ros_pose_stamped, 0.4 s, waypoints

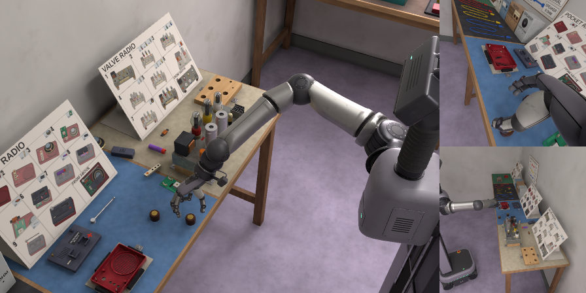R 585 -25 104, -14 32 -94, 95 31 -4, 56, tips 12 5 104, 20 73 106, 6 74 105, -8 34 56. Base. Camera 367 869 1289, 11 -70 -71, -99 -16 1
pose: {position: {x: 0.5849, y: -0.0246, z: 0.1045}, orientation: {x: -0.583, y: -0.793, z: -0.087, w: 0.154}}
gripper: {position: 0.0555}
thumb: {thumb_x: 0.0125, thumb_y: 0.0055, thumb_z: 0.1045}
index: {index_x: 0.0199, index_y: 0.0733, index_z: 0.1055}
middle: {middle_x: 0.0056, middle_y: 0.0739, middle_z: 0.1052}
ring: {ring_x: -0.0084, ring_y: 0.0339, ring_z: 0.0556}
base: {forward: 0.0000, left: 0.0000, turn_left: 0.000}

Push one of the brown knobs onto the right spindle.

pose: {position: {x: 0.6059, y: -0.0897, z: 0.0631}, orientation: {x: -0.511, y: -0.820, z: -0.134, w: 0.219}}
gripper: {position: 0.0558}
thumb: {thumb_x: 0.0125, thumb_y: 0.0052, thumb_z: 0.1044}
index: {index_x: 0.0199, index_y: 0.0735, index_z: 0.1055}
middle: {middle_x: 0.0056, middle_y: 0.0740, middle_z: 0.1052}
ring: {ring_x: -0.0082, ring_y: 0.0340, ring_z: 0.0561}
base: {forward: 0.0000, left: -0.0002, turn_left: 0.000}
